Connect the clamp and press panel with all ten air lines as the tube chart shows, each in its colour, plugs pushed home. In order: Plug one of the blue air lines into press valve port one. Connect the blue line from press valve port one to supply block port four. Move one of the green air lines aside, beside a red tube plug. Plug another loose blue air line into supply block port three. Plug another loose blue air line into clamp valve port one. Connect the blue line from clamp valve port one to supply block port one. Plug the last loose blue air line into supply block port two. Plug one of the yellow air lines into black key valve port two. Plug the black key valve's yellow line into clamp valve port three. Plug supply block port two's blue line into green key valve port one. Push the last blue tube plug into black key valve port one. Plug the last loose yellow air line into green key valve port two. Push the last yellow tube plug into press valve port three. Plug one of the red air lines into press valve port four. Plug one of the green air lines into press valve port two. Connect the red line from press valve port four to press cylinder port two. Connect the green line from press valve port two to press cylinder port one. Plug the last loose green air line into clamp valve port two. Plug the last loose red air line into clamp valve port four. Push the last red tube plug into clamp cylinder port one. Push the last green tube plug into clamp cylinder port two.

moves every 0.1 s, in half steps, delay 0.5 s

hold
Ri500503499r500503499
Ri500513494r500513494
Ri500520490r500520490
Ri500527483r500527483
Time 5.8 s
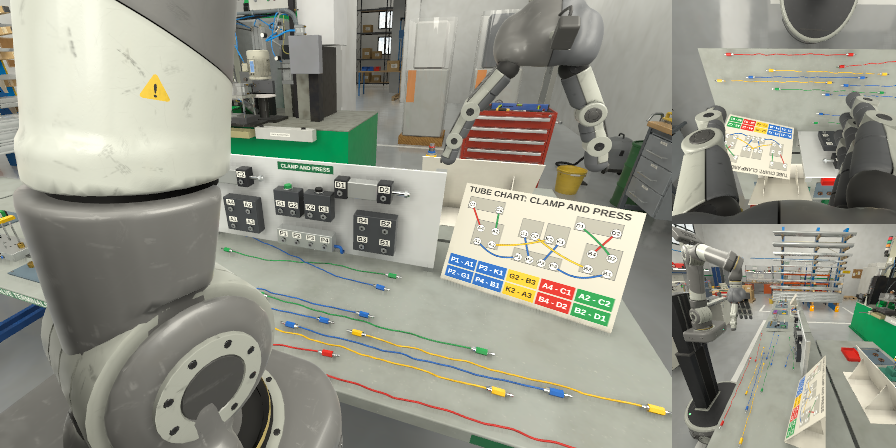C527 R563530364500600500408500539152t500408676i530590678m500590678r470590678e483449307

Ri500521485r500521485
Ri500513490r500513490
Ri500507494r500507494
hold
Rt500501500m500499500
R500488500t500509500m500491500
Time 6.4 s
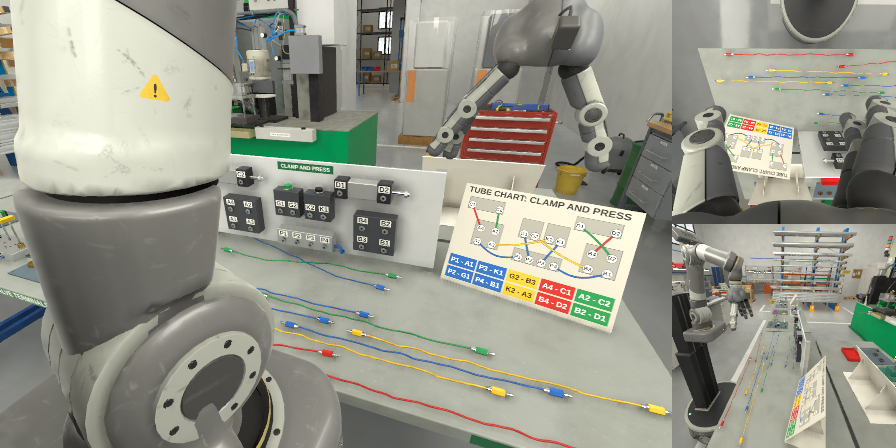C527 R563530364500600500408500539152t500407676i530615665m500590678r470615665e483449307

R500470500t500512500m500488500
R500468500t500511499m500489499
Rt500509499m500490499
R500498500t500507500m500489500
Rt500507500m500488500
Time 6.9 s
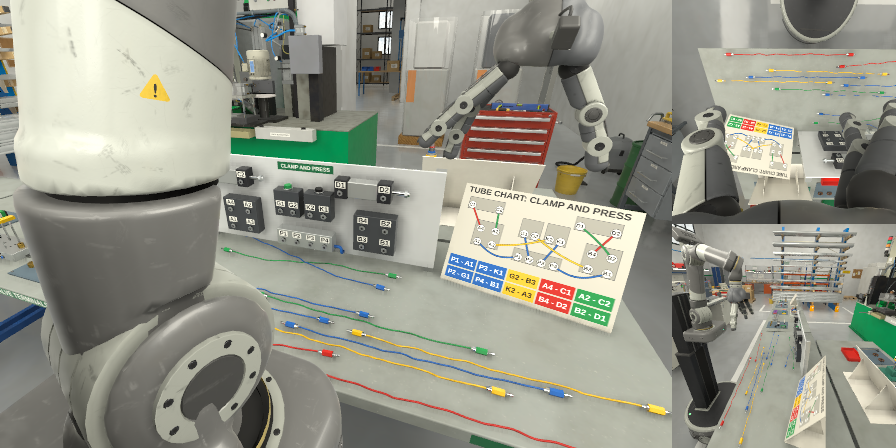C527 R563530364500600500408500539152t500408676i530625657m500589678r470625657e483449307

Rt500507500m500488500
Rt500507500m500488500
R500494500t500508500m500488500
R500482500t500508499m500488500e500482500
R500468500t500509499m500488496e500464500
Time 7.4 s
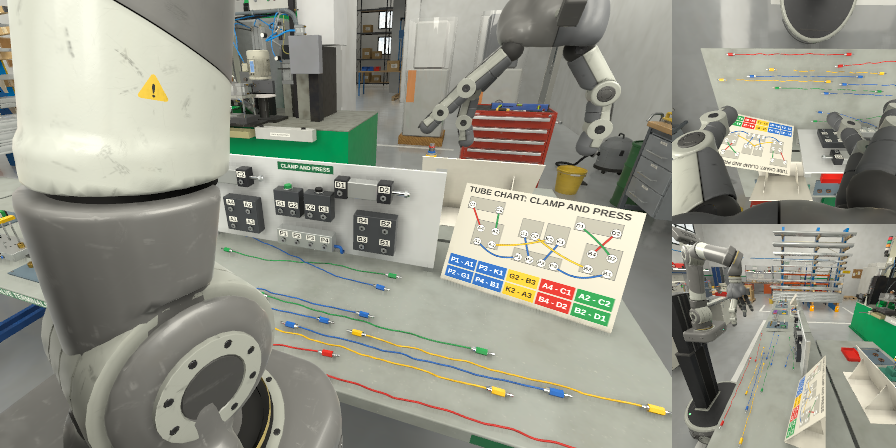C527 R563525364500600500408500539122t500424676i530625657m500569678r470625657e482449307

R500456500t500509500m500488491e500456500
R500448500t500510500m500487484e500458500
R500448500t500510500m500488486e500458500
R500458500t500510500m500489492e500458500
R500460500t500511493m500490497e500458500
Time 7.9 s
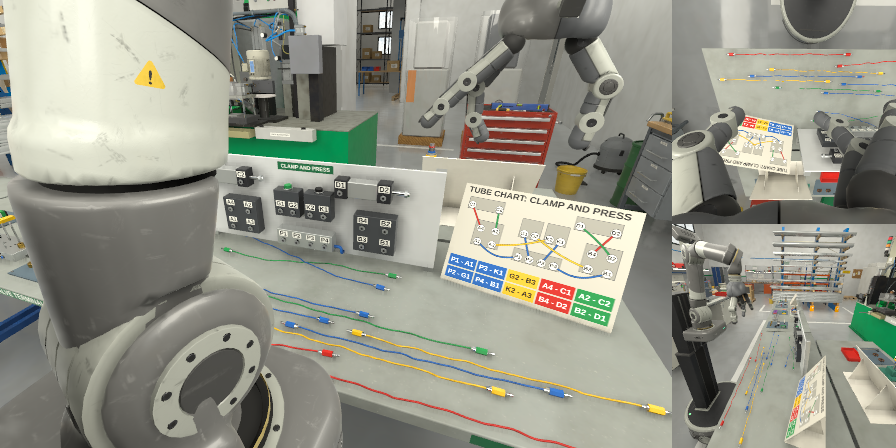C527 R563523364500600500408500538095t500434676i530625657m500552678r470625657e482448307

R500458500t500512489m500488500e500458500
R500456500t500512485m500489500e500458500
R500460500t500512488m500495500e500458500
R500464500t500510492m500496499e500458500
R500472500t500507497e500458500
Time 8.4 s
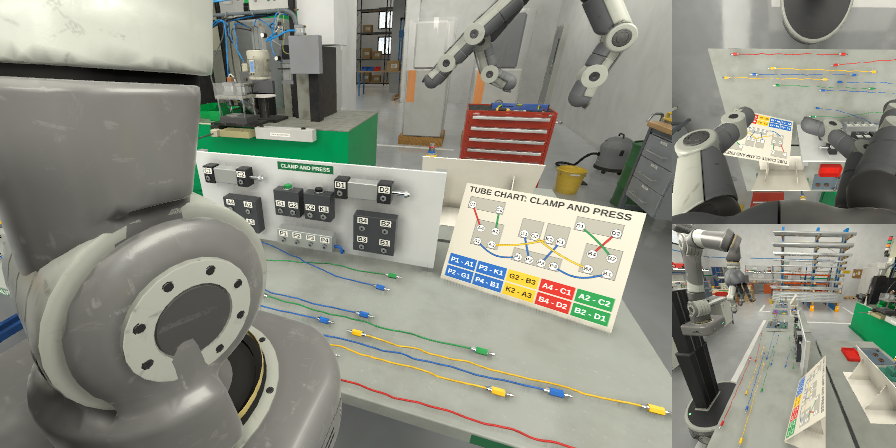C527 R563509364500600500408500538058t500449676i530625657m500530661r470625657e482436307

R500486500t500505500m500498500e500476500
Rt500505501
Rt500507500
Rt500506500
Rt500506500
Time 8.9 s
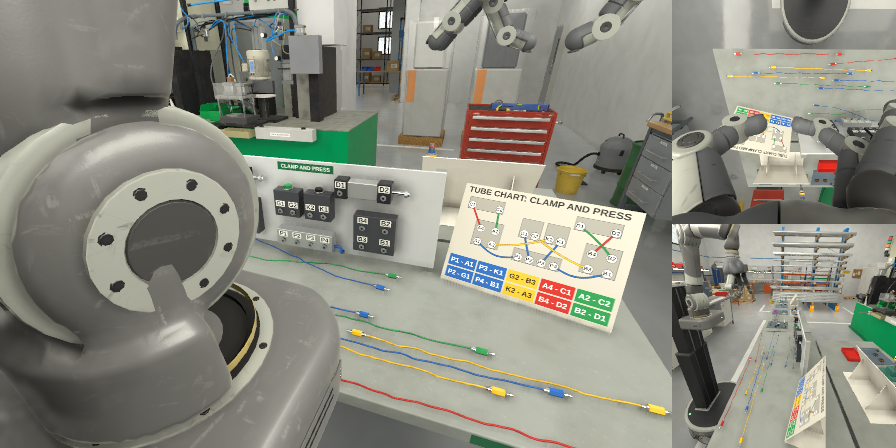C527 R563498364500600500408500538028t500468658i530625657m500519660r470625657e482424307

Rt500505500
Rt500502499i500499501m500496498r500499501 B500500502
Ri500500501m500499500r500500501 B500500508
Rt500502498i500499501m500496498r500499501 B500500516
Rt500502500i500499500m500502501r500499500 B500500524
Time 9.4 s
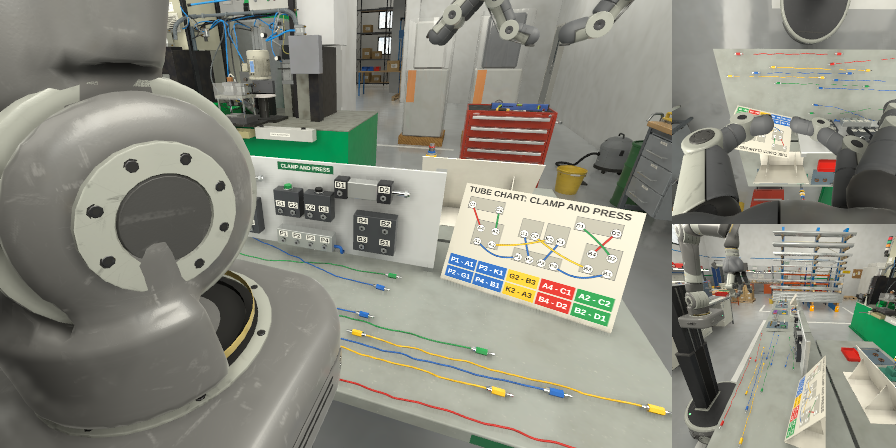C527 R563497364500600500408500539018t500476658i530625657m500518660r470625657e482421307

Ri500500499r500500499 B500500531
Ri500504496r500504496 B500500537
Ri500503497r500503497 B500500543
R497498501 B500500550
Ri500503497r500503497 B500500556
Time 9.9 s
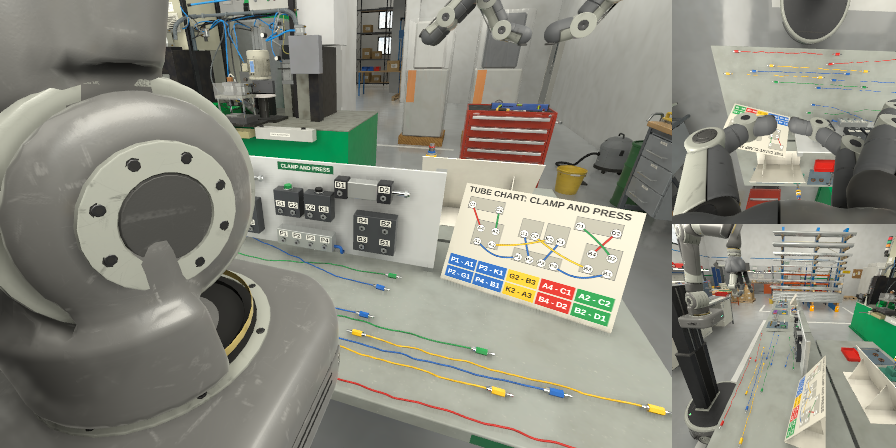C527 R560497367500600500407500535012t500479657i530623658m500515659r470623658e482421307

Ri500503497r500503497 B500500561
Ri500503497r500503497 B500500565
R500500500i500503497r500503497 B500500570
Ri500503497r500503497 B500500574
Ri500503497r500503497 B500500577
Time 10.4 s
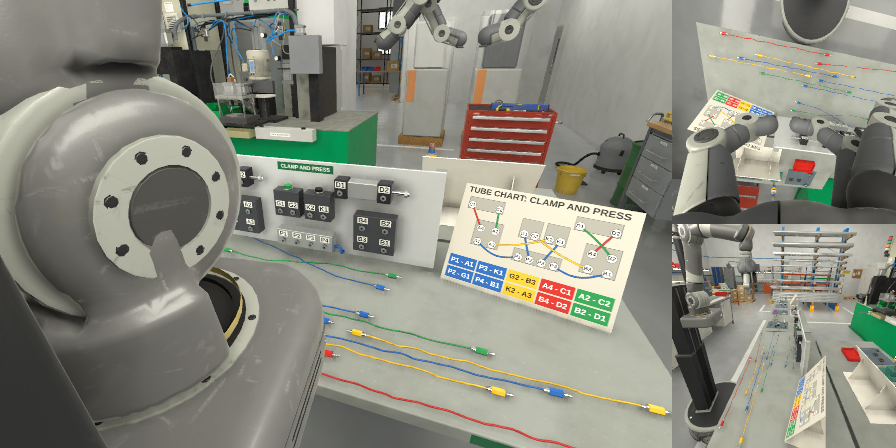C527 R544497382500600500402500520013t500481658i530619662m500517660r470619662e477421310

Ri500504496r500504496 B500500579
B500500581
R500500500i500506495r500506495 B500500582
B500500582
B500500582
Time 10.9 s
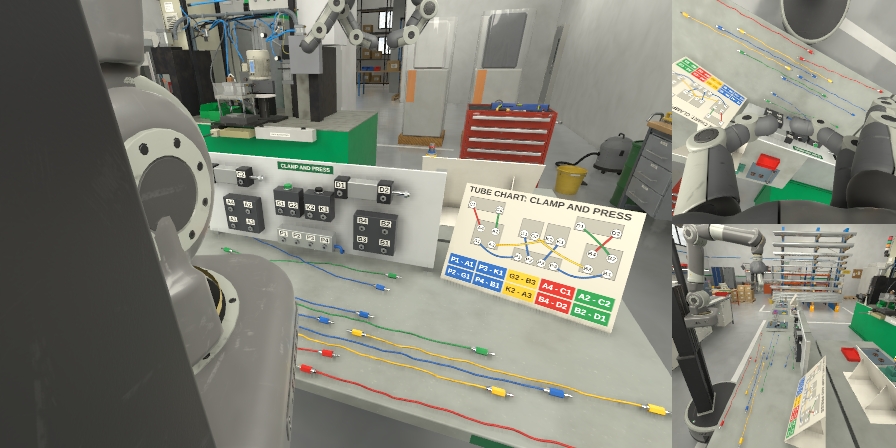C527 R514497400500600500400500493013t500481658i530616664m500517660r470616664e469421313

Ri500505496r500505496 B500500582
Ri500505496r500505496 B500500581
Ri500505496r500505496 B500500578
Ri500504496r500504496 B500500574
B500500571
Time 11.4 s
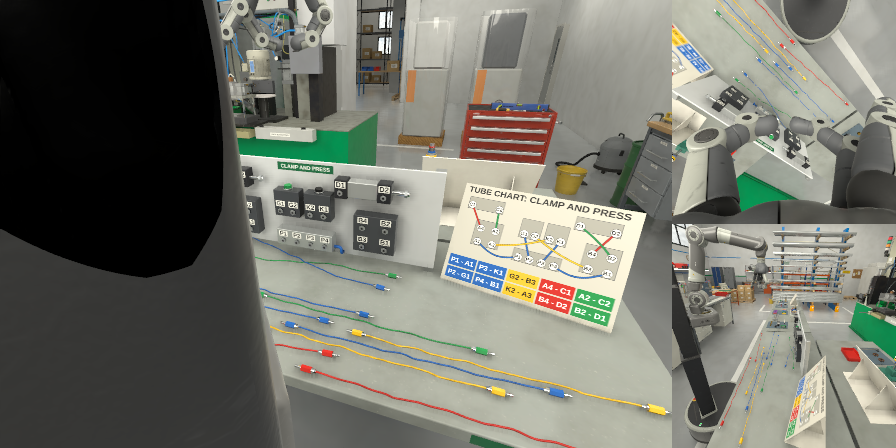C527 R478497410500600500406500466013t500481658i530617664m500517660r470617664e459421313

B500500568
B500500563
B500500557
B500500551
B500500546
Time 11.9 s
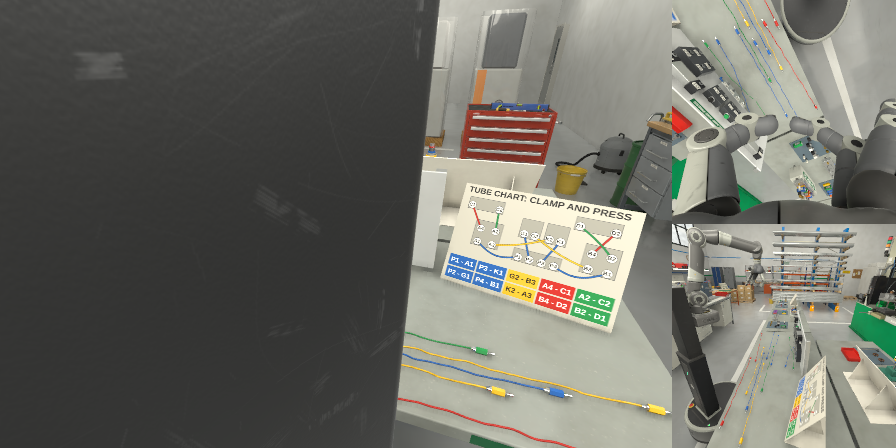C527 R435497408500600500422500437013t500481658i530623658m500517660r470623658e449421311

B500500539
R502500501 B500500533
B500500526
B500500518
B500500511
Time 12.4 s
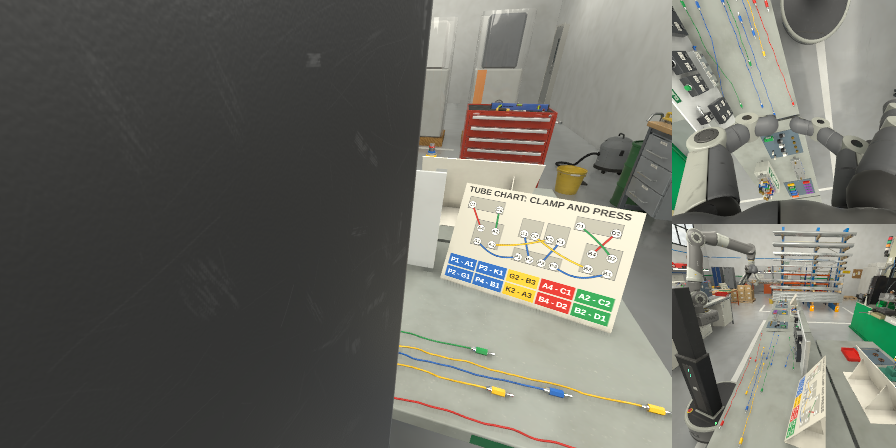C527 R409497400500600500437500422013t500481658i530624657m500517660r470624657e442421307

R502500501 B501500504
B508500499
B521500496
B535500494
B546500492
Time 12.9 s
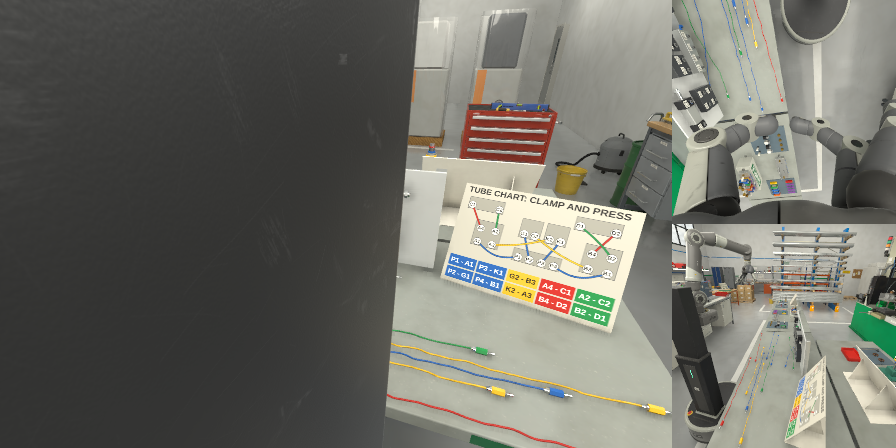C527 R396497393500600500447500415013t500481658i530624657m500517660r470624657e439421304

B553499490
B559499490
B561499491
B559500492
B554500492
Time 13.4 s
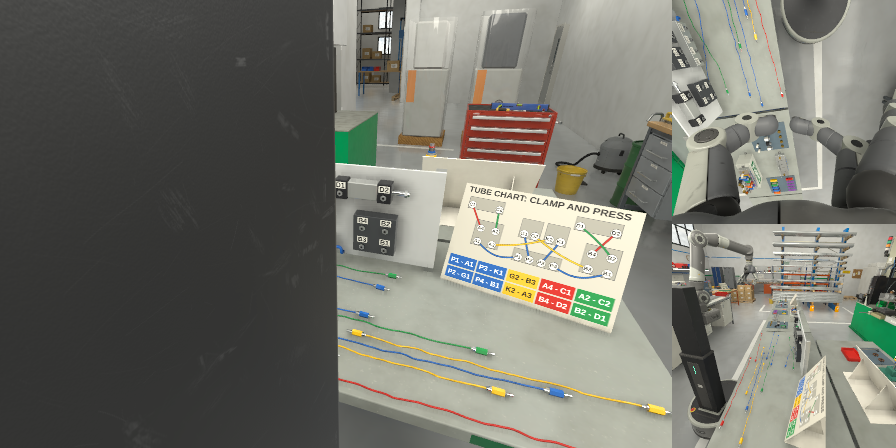C527 R387497399500600500446500416013t500481658i530624657m500517660r470624657e432421309

B546500492
B535500493
B522500496
B509500498
B501500495
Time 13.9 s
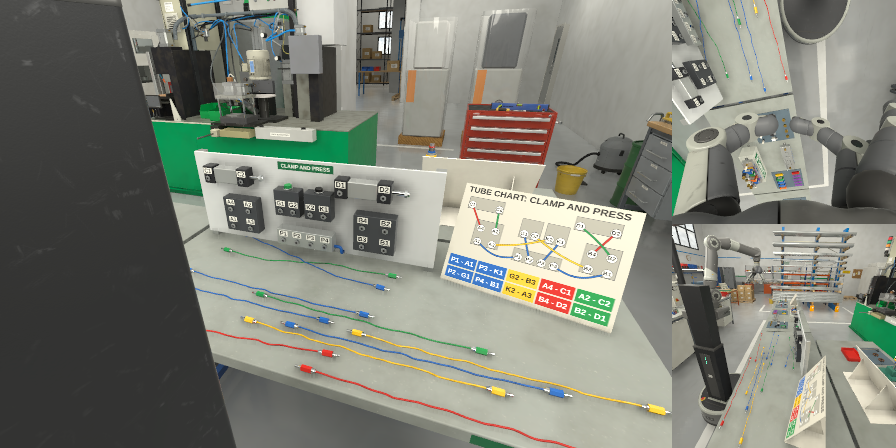C527 R363498419500600500444500417013t500481658i530624657m500517660r470624657e406421327

B499500489
B500500480
B500500471
R502500501 B500500463
B500500455
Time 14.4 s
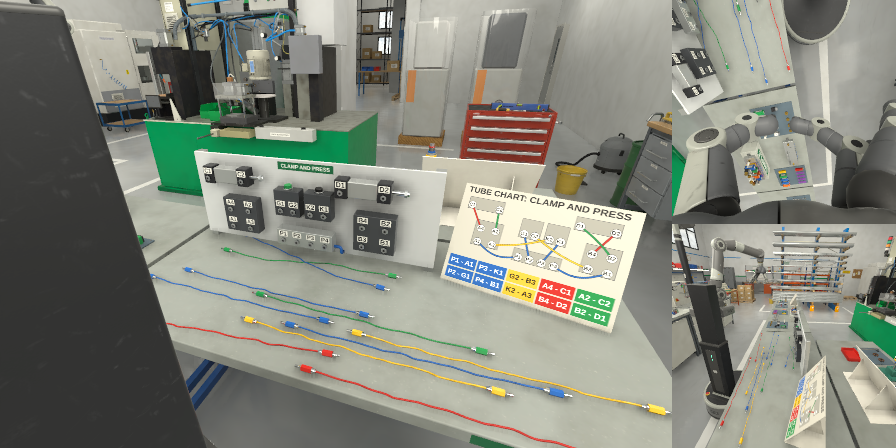C527 R355497428500600500442500419013t500481658i530624657m500517660r470624657e393421337

B500500448
B500500442
R501500503 B500500437
B500500432
B500500427
